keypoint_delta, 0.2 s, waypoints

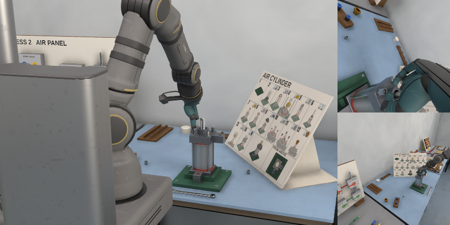R 66 447 1400, 17 98 -2, 6 1 100, 9, tips 15 24 91, 15 54 92, 6 36 58. Base. Camera 1414, -1 27 96, 100 2 0

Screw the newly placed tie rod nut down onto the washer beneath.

R500513483507500534478500518t500501500i500500499m500500503 B500501500
